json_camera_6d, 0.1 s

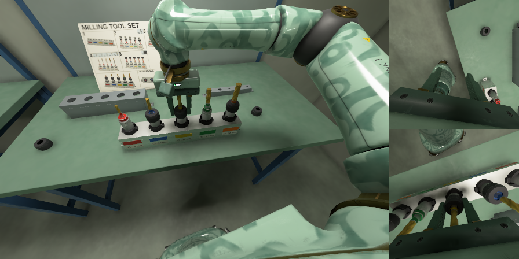R -45 -61 413, 0 63 78, -100 7 -6, 40. L -467 36 186, 1 63 78, 36 -73 58, 58. Base. Camera 419, 0 -63 -78
{"right": {"position": [-0.045, -0.061, 0.413], "rotation": [0.095, 0.776, -0.624, -0.995, 0.072, -0.062], "gripper": 0.040}, "left": {"position": [-0.467, 0.036, 0.186], "rotation": [-0.932, -0.279, 0.233, 0.363, -0.728, 0.581], "gripper": 0.058}, "base": [0.000, 0.000, 0.000]}

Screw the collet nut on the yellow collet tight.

{"right": {"position": [-0.044, -0.061, 0.413], "rotation": [-0.391, 0.718, -0.576, -0.920, -0.302, 0.249], "gripper": 0.000}, "left": {"position": [-0.467, 0.036, 0.186], "rotation": [-0.932, -0.279, 0.233, 0.363, -0.728, 0.581], "gripper": 0.058}, "base": [0.000, 0.000, 0.000]}
